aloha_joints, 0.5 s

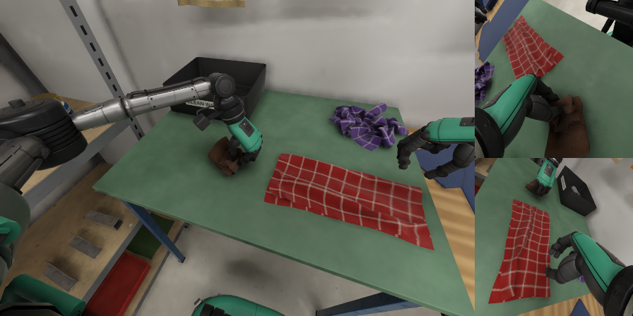R joints 59 70 -45 106 100 -71 -32, 478 -253 992, 0 0 -100, 48 88 0, 28, tips 15 25 124, 24 69 126, 7 68 125, -10 40 66, -21 39 60. L joints 80 45 -80 93 97 -76 -55, 482 141 893, 5 25 -97, 17 95 26, 3, tips 18 -31 126, 22 -50 125, 4 -49 125, -12 -47 122, -27 -49 110. Torso joints 257. Base. Head 17 41. Camera 128 25 1309, 64 22 -74, 29 -96 -3
[1.401, 0.793, -1.394, 1.631, 1.686, -1.328, -0.966, 0.03, 0.018, -0.031, 0.126, 0.022, -0.050, 0.125, 0.004, -0.049, 0.125, -0.012, -0.047, 0.122, -0.027, -0.049, 0.110, 1.035, 1.226, -0.786, 1.859, 1.747, -1.231, -0.564, 0.30, 0.015, 0.025, 0.124, 0.024, 0.069, 0.126, 0.007, 0.068, 0.125, -0.010, 0.040, 0.066, -0.021, 0.039, 0.060, 0.257, 0.000, 0.000, 0.000, 0.301, 0.722]

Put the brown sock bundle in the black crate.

[1.401, 0.784, -1.393, 1.633, 1.683, -1.327, -0.956, 0.20, 0.015, -0.024, 0.125, 0.022, -0.068, 0.127, 0.004, -0.069, 0.126, -0.014, -0.073, 0.124, -0.029, -0.069, 0.110, 1.034, 1.225, -0.786, 1.858, 1.748, -1.231, -0.564, 0.30, 0.015, 0.025, 0.124, 0.024, 0.068, 0.126, 0.007, 0.068, 0.125, -0.010, 0.040, 0.066, -0.021, 0.039, 0.060, 0.257, 0.000, 0.000, 0.000, 0.301, 0.722]
